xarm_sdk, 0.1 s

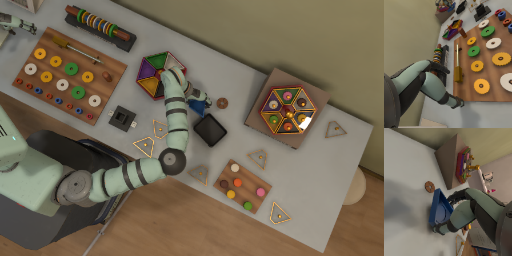R 578 -417 113, -24 -9 -97, 34 -94 0, 60, tips 13 3 104, 20 75 105, 5 76 105. L 510 335 148, 0 0 -100, -55 84 0, 68, tips 13 1 104, 20 -79 105, 6 -80 105. Base. Camera 304 -505 1279, 15 5 -99, 46 -89 2
right.set_servo_cartesian([578.4, -417.1, 113.0, -179.8, 14.9, 20.2])
right.set_gripper_position(631)
right.move_thumb(13.1, 3.1, 104.4)
right.move_index(19.9, 75.4, 105.2)
right.move_middle(5.0, 75.6, 104.9)
left.set_servo_cartesian([510.1, 335.1, 148.3, 180.0, 0.3, -146.9])
left.set_gripper_position(712)
left.move_thumb(12.6, 0.7, 104.3)
left.move_index(20.2, -79.3, 105.0)
left.move_middle(5.8, -79.6, 104.9)
base.move(0.0, 0.0, 0.0)

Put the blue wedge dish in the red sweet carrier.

right.set_servo_cartesian([607.1, -363.7, 112.7, -179.8, 14.5, 17.2])
right.set_gripper_position(478)
right.move_thumb(13.7, 22.0, 103.5)
right.move_index(18.9, 65.2, 105.1)
right.move_middle(4.8, 67.5, 104.0)
left.set_servo_cartesian([510.4, 335.5, 148.1, 180.0, 0.2, -146.9])
left.set_gripper_position(716)
left.move_thumb(12.6, -0.1, 104.3)
left.move_index(20.2, -78.8, 105.0)
left.move_middle(5.7, -79.8, 104.9)
